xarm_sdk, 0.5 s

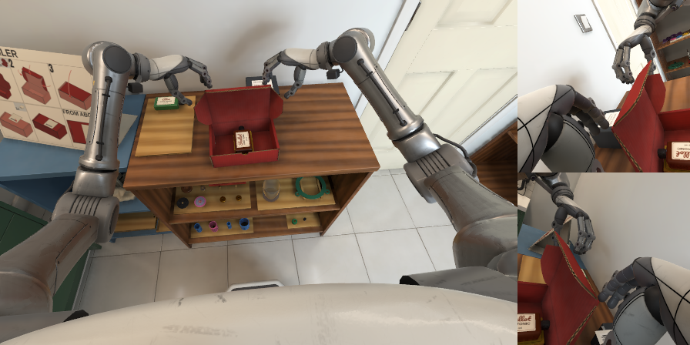R 703 -118 188, 7 39 -92, 54 76 36, 59, tips 12 13 134, 25 88 136, 6 88 135, -12 90 131. L 698 119 190, 8 -39 -92, -57 74 -36, 59, tips 13 -13 134, 24 -89 135, 6 -89 135, -12 -89 131. Base. Camera 125 -7 636, 53 -5 -85, -9 -100 0
right.set_servo_cartesian([702.9, -117.6, 187.6, 158.7, -9.2, 148.1])
right.set_gripper_position(483)
right.move_thumb(12.4, 13.3, 134.1)
right.move_index(24.7, 88.4, 135.8)
right.move_middle(6.2, 88.3, 135.4)
right.move_ring(-11.7, 89.8, 131.2)
left.set_servo_cartesian([698.1, 119.3, 189.5, -158.4, -9.4, -146.4])
left.set_gripper_position(487)
left.move_thumb(12.5, -13.5, 133.7)
left.move_index(24.4, -89.0, 135.3)
left.move_middle(6.3, -89.1, 135.1)
left.move_ring(-11.5, -89.0, 131.1)
base.move(0.0, 0.0, 0.0)

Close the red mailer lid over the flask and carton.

right.set_servo_cartesian([701.5, -113.2, 184.7, 159.4, -11.0, 147.2])
right.set_gripper_position(485)
right.move_thumb(12.2, 13.6, 134.1)
right.move_index(24.7, 88.5, 135.8)
right.move_middle(6.7, 87.5, 134.8)
right.move_ring(-11.2, 89.5, 131.3)
left.set_servo_cartesian([695.9, 114.7, 186.8, -159.2, -10.7, -145.6])
left.set_gripper_position(488)
left.move_thumb(12.3, -13.8, 133.7)
left.move_index(24.4, -89.1, 135.3)
left.move_middle(6.4, -89.1, 135.0)
left.move_ring(-11.5, -89.2, 131.2)
base.move(-0.1, 0.1, 0.0)
